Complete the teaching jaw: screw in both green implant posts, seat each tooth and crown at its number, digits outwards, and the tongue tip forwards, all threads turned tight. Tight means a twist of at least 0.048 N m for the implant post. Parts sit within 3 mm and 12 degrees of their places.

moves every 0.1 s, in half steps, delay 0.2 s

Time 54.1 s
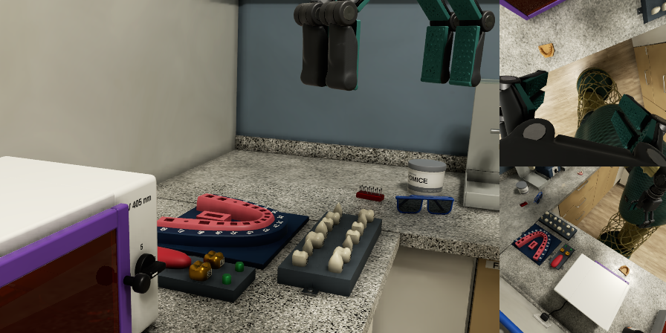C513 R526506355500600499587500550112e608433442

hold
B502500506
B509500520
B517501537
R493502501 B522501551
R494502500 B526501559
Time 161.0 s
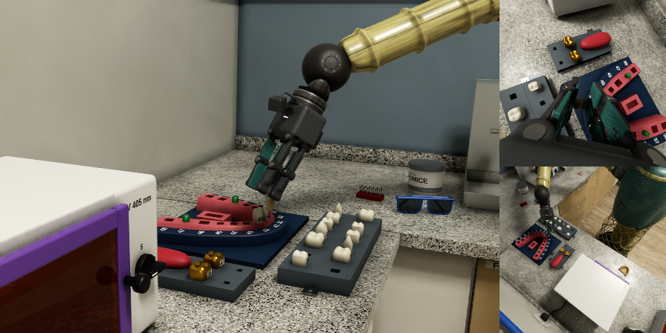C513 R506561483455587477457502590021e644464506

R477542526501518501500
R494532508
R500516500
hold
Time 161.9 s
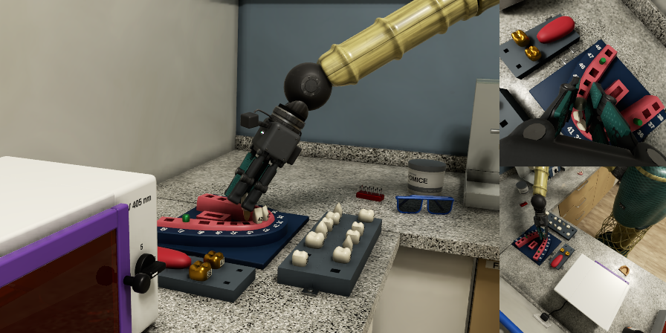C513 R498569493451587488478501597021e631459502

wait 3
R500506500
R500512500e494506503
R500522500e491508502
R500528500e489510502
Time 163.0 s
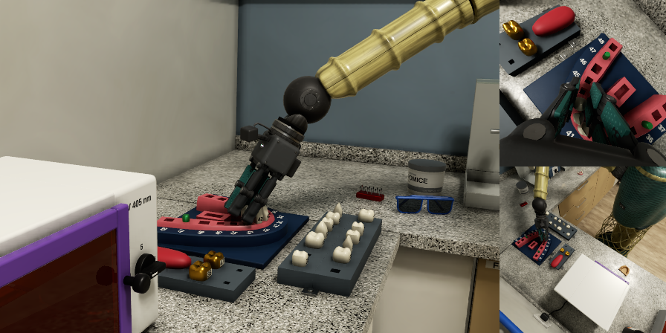C513 R498576494451587488478501597021e629461503

Re501502501
hold
R499502499501500499510
R499502499501500499508
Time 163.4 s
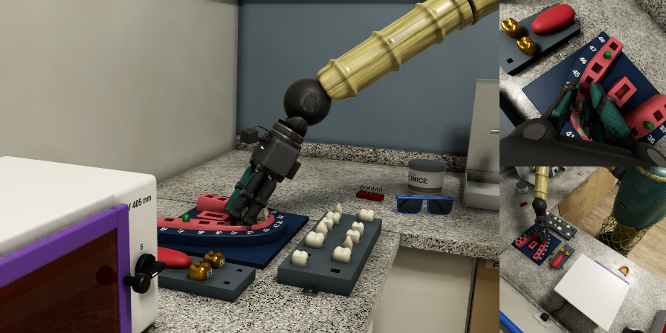C513 R498576494451586488478500597021e628462503

hold
hold
R500498500
R500494500
R500486500
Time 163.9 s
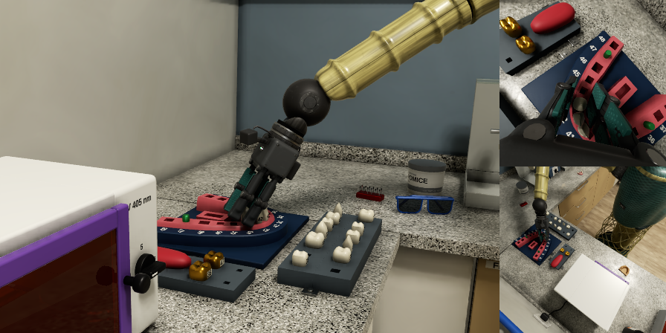C513 R498576494452587489478500597030e627461503

R500472500e516494499
R504462499500498500500e524496503
R521448500500486500500e555512513
R542444502500470500500
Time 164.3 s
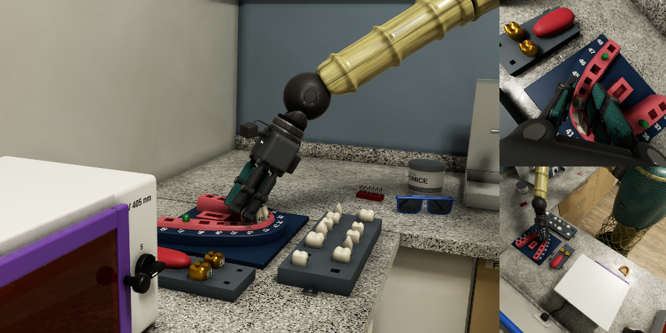C513 R498573494452587489478500597029e629461503

R571464504499452501500
R590490505499438501500
R600504507500430500500
R600506504500428500500
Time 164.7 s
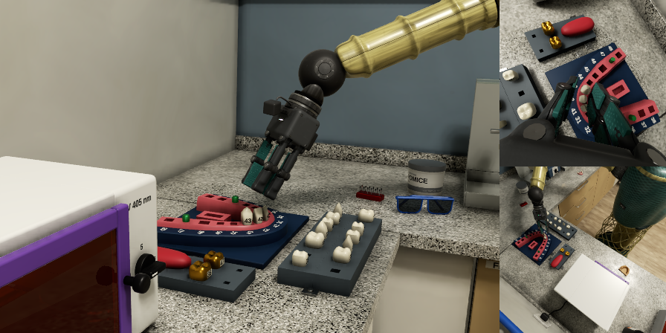C513 R510563494456587476453500588029e644467507

R599510503499430501500
R592516504499436499500e542548508
R565528504499454499500
R535538501499474499500
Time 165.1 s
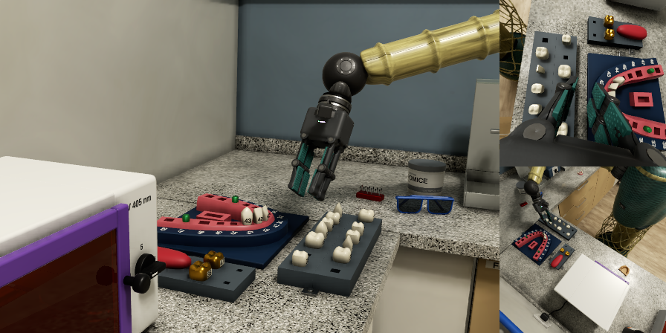C513 R531565495472586457415499553029e661481510

R514530498499488499500
R503514497
hold
hold
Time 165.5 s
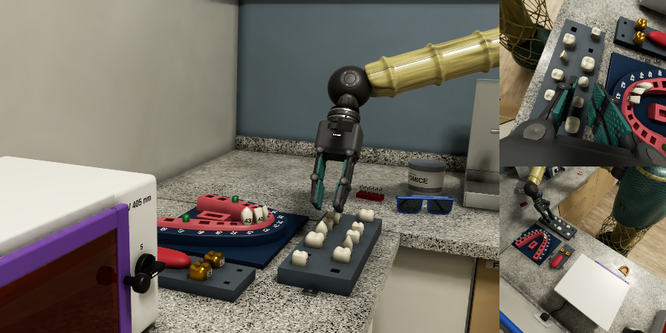C513 R538571495481586452407500538029e665487511

hold
hold
R501500499
hold
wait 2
